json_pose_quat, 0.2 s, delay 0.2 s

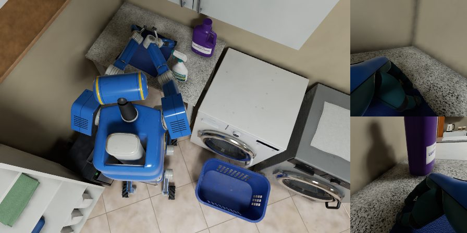R 768 -166 873, 69 -21 -69, -30 -95 0, 13, tips 17 26 124, 16 66 126, 6 44 74. L 863 65 874, 59 -42 -69, -59 -81 0, 13, tips 16 -27 125, 15 -66 126, 6 -44 74. Base. Camera -331 -221 2282, 35 1 -94, 4 -100 1
{"right": {"position": [0.768, -0.166, 0.873], "rotation": [0.059, 0.909, -0.139, 0.388], "gripper": 0.013, "thumb": [0.017, 0.026, 0.124], "index": [0.016, 0.066, 0.126], "middle": [0.006, 0.044, 0.074]}, "left": {"position": [0.863, 0.065, 0.874], "rotation": [0.120, 0.874, -0.284, 0.375], "gripper": 0.013, "thumb": [0.016, -0.027, 0.125], "index": [0.015, -0.066, 0.126], "middle": [0.006, -0.044, 0.074]}, "base": [0.000, 0.000, 0.000]}

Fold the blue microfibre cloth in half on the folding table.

{"right": {"position": [0.770, -0.163, 0.868], "rotation": [0.061, 0.911, -0.138, 0.384], "gripper": 0.003, "thumb": [0.015, 0.032, 0.124], "index": [0.016, 0.057, 0.126], "middle": [0.007, 0.044, 0.075]}, "left": {"position": [0.860, 0.062, 0.869], "rotation": [0.120, 0.876, -0.283, 0.372], "gripper": 0.000, "thumb": [0.015, -0.036, 0.124], "index": [0.016, -0.056, 0.125]}, "base": [0.000, 0.000, 0.001]}
